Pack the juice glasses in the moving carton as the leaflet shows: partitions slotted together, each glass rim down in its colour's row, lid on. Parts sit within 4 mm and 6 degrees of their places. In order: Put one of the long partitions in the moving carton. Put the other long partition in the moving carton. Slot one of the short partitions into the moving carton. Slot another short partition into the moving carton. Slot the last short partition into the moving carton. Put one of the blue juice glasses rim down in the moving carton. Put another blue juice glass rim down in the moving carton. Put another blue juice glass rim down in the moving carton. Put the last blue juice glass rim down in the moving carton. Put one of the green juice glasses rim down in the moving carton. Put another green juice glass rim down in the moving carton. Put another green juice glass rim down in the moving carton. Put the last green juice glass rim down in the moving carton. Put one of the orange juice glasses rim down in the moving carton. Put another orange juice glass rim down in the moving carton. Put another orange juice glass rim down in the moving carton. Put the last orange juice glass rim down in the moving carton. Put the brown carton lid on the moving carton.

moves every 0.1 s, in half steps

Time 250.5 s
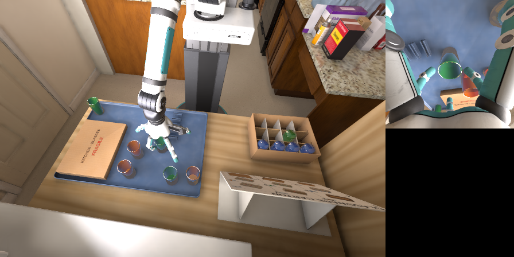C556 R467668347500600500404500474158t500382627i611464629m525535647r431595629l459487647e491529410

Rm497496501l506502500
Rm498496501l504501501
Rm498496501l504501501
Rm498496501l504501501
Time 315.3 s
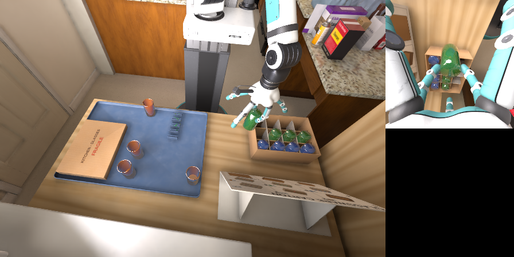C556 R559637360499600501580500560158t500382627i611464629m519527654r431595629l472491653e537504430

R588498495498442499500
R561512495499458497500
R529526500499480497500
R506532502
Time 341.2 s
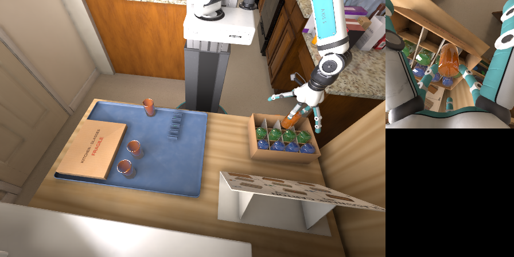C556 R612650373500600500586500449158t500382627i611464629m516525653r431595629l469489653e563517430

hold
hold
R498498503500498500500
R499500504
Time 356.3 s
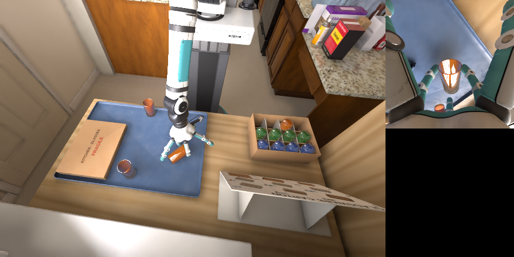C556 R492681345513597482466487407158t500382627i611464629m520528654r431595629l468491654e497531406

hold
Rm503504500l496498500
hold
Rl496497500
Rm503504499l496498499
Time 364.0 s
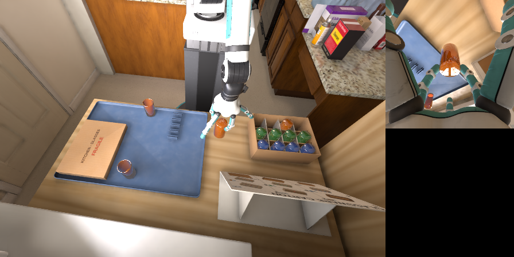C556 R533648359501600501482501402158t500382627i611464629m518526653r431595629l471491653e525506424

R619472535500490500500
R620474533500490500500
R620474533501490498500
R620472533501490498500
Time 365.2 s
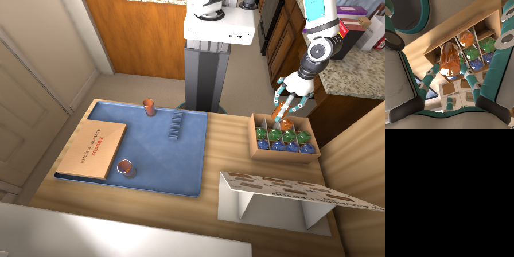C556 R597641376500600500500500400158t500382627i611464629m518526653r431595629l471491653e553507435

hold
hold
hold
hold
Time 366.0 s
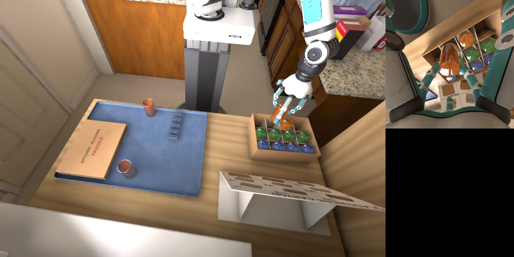C556 R597643375501600500500500400158t500382627i611464629m518526653r431595629l471491653e553508434

R497524491
R498528499499500502500
R498526506
R499520512
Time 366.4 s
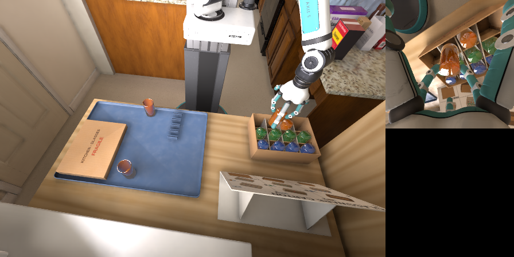C556 R597649374500600500500500400158t500382627i611464629m518526653r431595629l471491653e556511431

R499508509
hold
hold
hold
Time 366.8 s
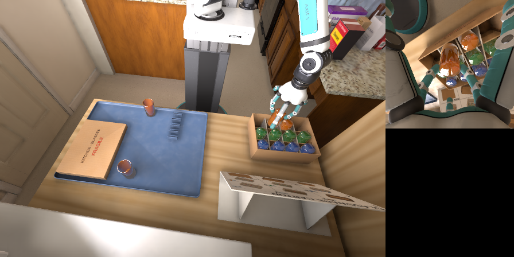C556 R597650375500600500500500400158t500382627i611464629m518526653r431595629l471491653e556512430

R499498502
hold
hold
hold
R498498503501500498500
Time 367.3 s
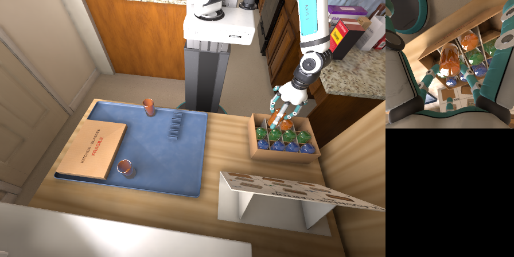C556 R597651375500600500500500400158t500382627i611464629m518526653r431595629l471491653e556512430

R498500503
R498508503
R499512502
R499508502
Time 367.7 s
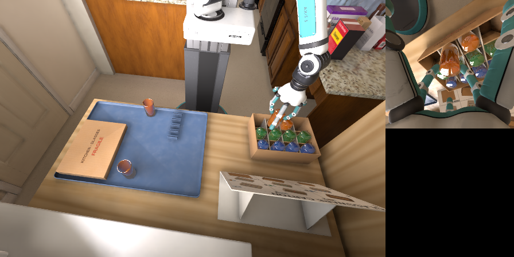C556 R597652375500600500500500400158t500382627i611464629m518526653r431595629l471491653e556513429

hold
hold
hold
hold
R496516502
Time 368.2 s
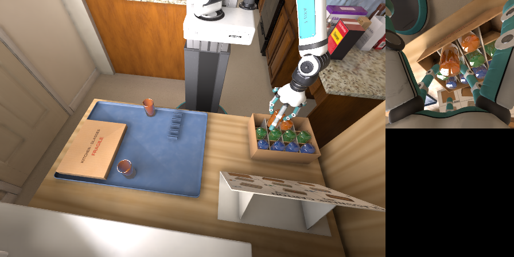C556 R597653375500600500500500400158t500382627i611464629m518526653r431595629l471491653e557513429

R495534504
R498542503
R499542504
R498540503
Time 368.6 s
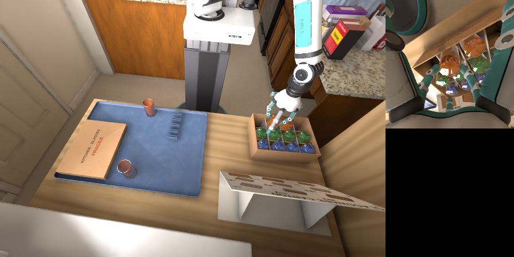C556 R596662375500600501500501400158t500382627i611464629m518526653r431595629l471491653e559518426

R499534502
R499524502
R499514502
R498506503
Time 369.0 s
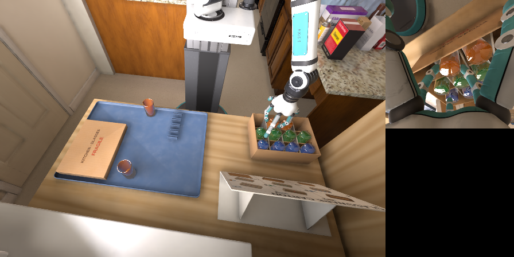C556 R596668375500600500500500400158t500382627i611464629m518526653r431595629l471491653e561522423

hold
R499500504
R501500506
R501500506
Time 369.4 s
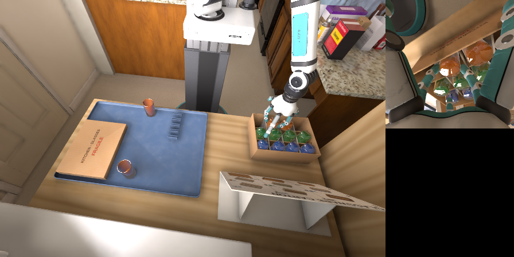C556 R597668376500600500500500400158t500382627i611464629m518526653r431595629l471491653e561523423

R501500506
hold
hold
hold
Rm503503500l496498500
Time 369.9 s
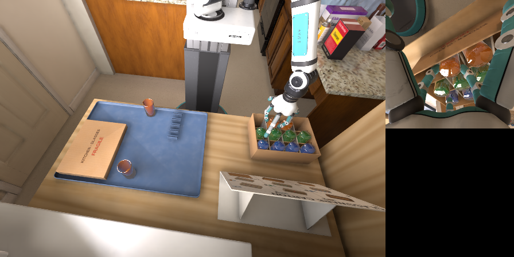C556 R597669376500600500500500400158t500382627i611464629m518526653r431595629l471491653e561523423

hold
Rm503503500l496498500
Rm503503499l496499499
Rm503504499l496499499
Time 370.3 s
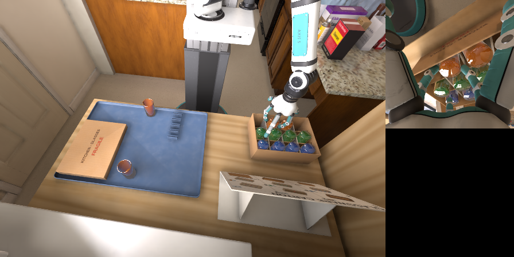C556 R597669376500600500500500400158t500382627i611464629m520529653r431595629l467489652e562523423

Rl496499499
Rm502504499l496499499
Rm503504499l496499499
Rl496499499
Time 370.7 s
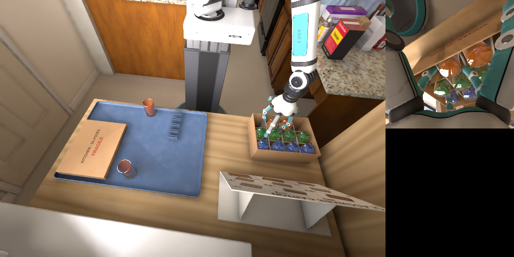C556 R597669376500600500500500400158t500382627i611464629m523533651r431595629l463488651e562523423

Rm503503499l496498499
Rm503503499l496498499
Rm503503499l496498499
R498494503m501502498l498499498
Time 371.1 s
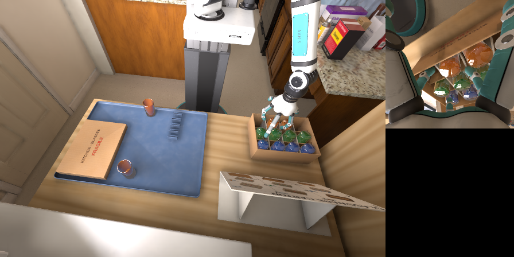C556 R597669376500600500500500400158t500382627i611464629m527537650r431595629l458486650e562523423

R496476502m500500498l500500498
R487456498m499499498l501501498
R456458487500502500500m498498498l501501498
R422474476500504500500
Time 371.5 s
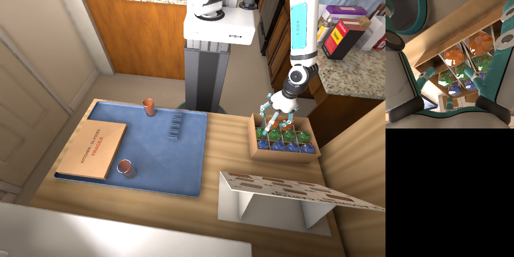C556 R591662374500600500499500400158t500382627i611464629m525535647r431595629l459487647e558518425

R399488468500506500500
R388494463
R383496462499504502500
R382496464499506502500
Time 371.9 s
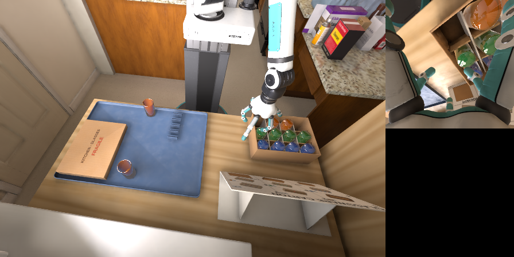C556 R567661366501600500495500400158t500382627i611464629m525535647r431595629l459487646e545515421

R383496462499506502500
R383496462500506500500
R383496462500506500500
R383496462499504502500
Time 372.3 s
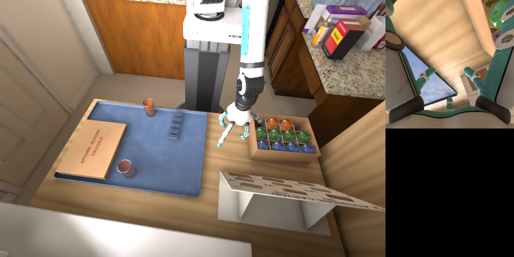C556 R541660357501600500491500400158t500382627i611464629m525535647r431595629l459487646e532515417

R383494462499504502500
R383494462499506502500
R383496462499506502500
R384496465499506502500
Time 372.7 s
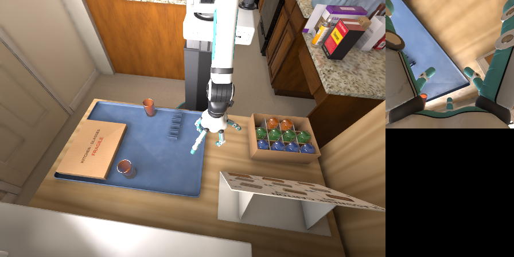C556 R516660348501600500487500401158t500382627i611464629m525535647r431595629l459487646e518517413

R383496462499506502500
R383494462499506502500
R383496462
R383496462500504500500
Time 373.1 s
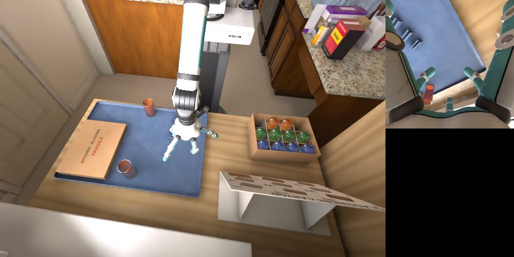C556 R491659339501600500484500401158t500382627i611464629m525535647r431595629l459487646e506522410

R383496462500506500500
R383496462499506502500
R385496463499506502500
R385496463499506502500
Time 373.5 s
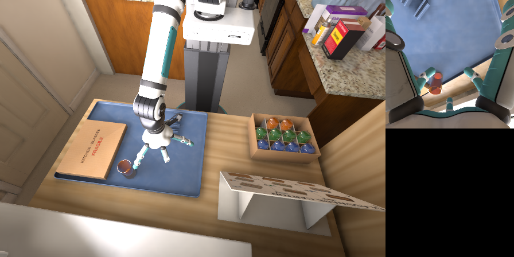C556 R466658331501600500480500402158t500382627i611464629m525535647r431595629l459487646e493532407

R385496463499506502500
R385496463499504502500
R395496465499504502500
R409496470499504502500
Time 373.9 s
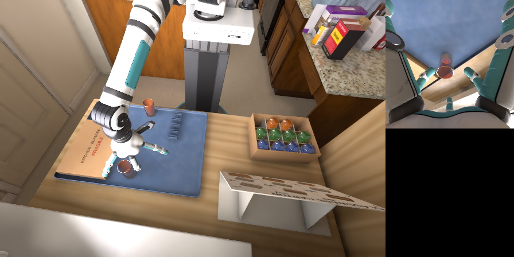C556 R442658323501600500476500403158t500382627i611464629m525535647r431595629l459487646e482547405

R432496478499504502500
R455498489
R479498495
hold
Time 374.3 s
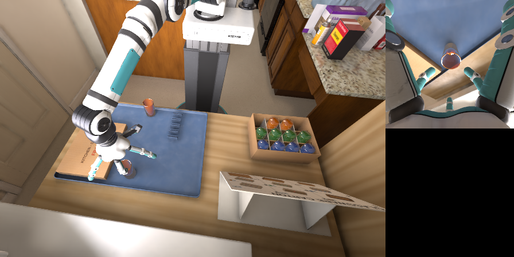C556 R433658320500600500475500403158t500382627i611464629m525535647r431595629l459487646e478558404

R500496500
hold
hold
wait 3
R503498502
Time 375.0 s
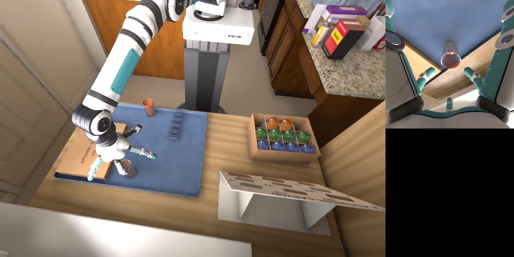C556 R433658320500600500475500403158t500382627i611464629m525535647r431595629l459487646e478558404

hold
R502496501
hold
R501498503
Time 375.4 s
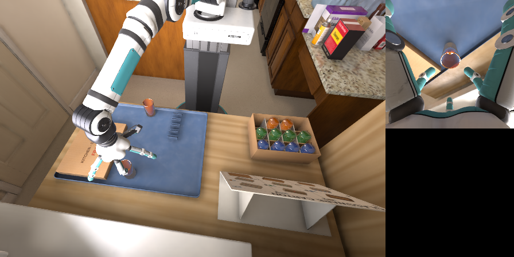C556 R434658320500600500475500403158t500382627i611464629m525535647r431595629l459487646e478558404

R501502503
R500520500
R501540498
R503546499
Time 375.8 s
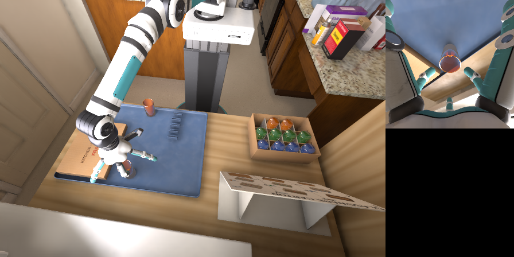C556 R434662319500600500475500403158t500382627i611464629m525535647r431595629l459487646e477562404

R502538501
R501520503
hold
hold
hold
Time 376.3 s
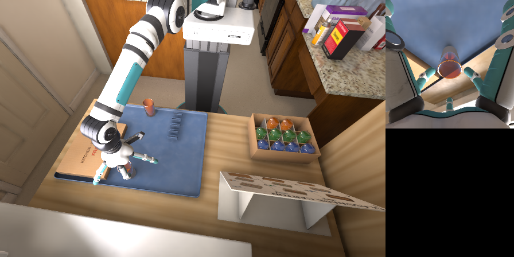C556 R434668319500600500475500403158t500382627i611464629m525535647r431595629l459487646e477567403

hold
Rm498496501l504501501
hold
Rm498496501l504501501
Rm497497501l504501501
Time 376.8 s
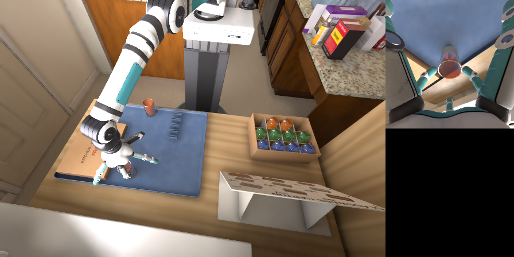C556 R434668319500600500475500403158t500382627i611464629m523531648r431595629l463488647e477567403

Rm497497501l504501501
Rm497497501l504501501
Rm498496501l504501501
Rm498496501l504501501
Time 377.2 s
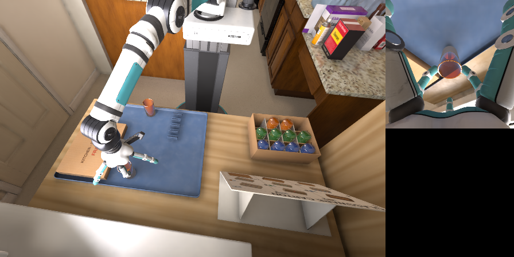C556 R434668319500600500475500403158t500382627i611464629m520528650r431595629l467489649e477567403

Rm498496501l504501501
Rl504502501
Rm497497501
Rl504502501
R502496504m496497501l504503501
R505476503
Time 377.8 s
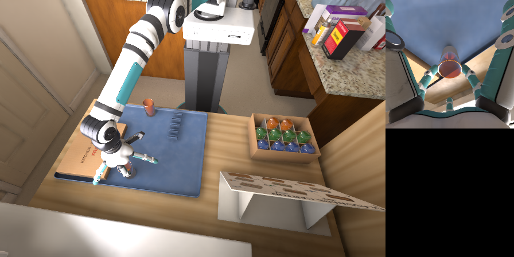C556 R434667319500600500475500403158t500382627i611464629m520527653r431595629l468489652e477566403

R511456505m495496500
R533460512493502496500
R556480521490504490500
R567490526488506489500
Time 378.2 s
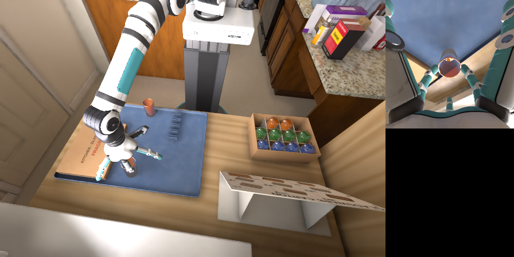C556 R439661321502600497474497404158t500382627i611464629m520527654r431595629l467490653e479551405

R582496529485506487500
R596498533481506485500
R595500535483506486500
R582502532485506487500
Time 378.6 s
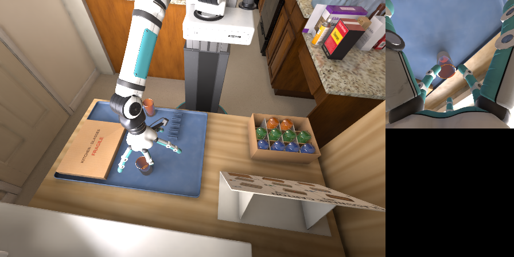C556 R460661327512598483468487406158t500382627i611464629m516524653r431595629l471492652e485534409

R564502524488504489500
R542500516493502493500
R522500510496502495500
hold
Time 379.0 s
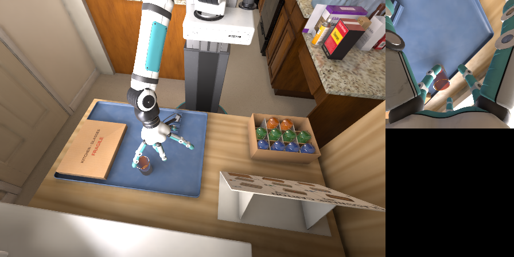C556 R470662331516596476465483408158t500382627i611464629m516524653r431595629l472492652e488529411

hold
hold
R477492492509488508500
R452486482516478516500
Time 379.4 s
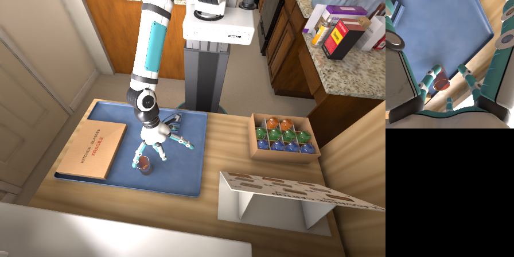C556 R470662331517596477466484407158t500382627i611464629m516524653r431595629l472492652e488530411

R433484474521472522500
R429484473523472523500
R440484479521476519500
R457488485515484513500
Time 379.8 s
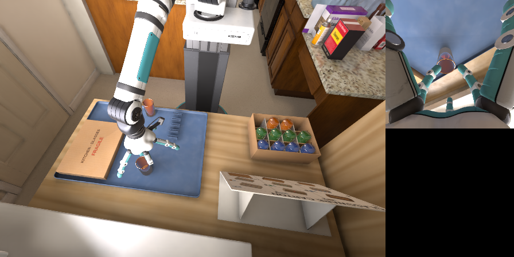C556 R454658325504600496489497401158t500382627i611464629m516524653r431595629l472492652e486540406

R477494494507492507500
R494496501502498504500
R501498503
hold
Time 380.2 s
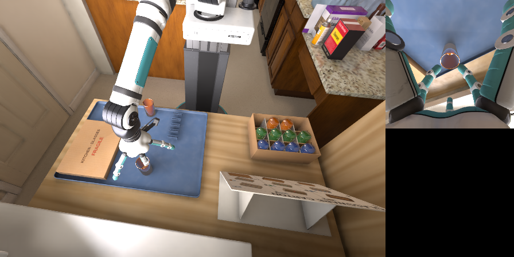C556 R451657324500600500492500400158t500382627i611464629m516524653r431595629l472492652e485543405

Rm505505499l494497499
hold
Rm505505499l494497499
Rm504505499l494497499
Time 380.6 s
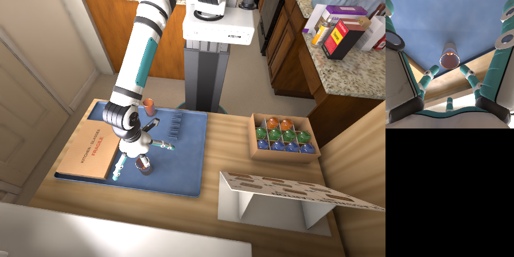C556 R451658324500600500492500400158t500382627i611464629m520528652r431595629l467490651e485543405

Rm504505499l494498499
Rm504505499l494498499
Rm504505498l494498498
Rm504505498
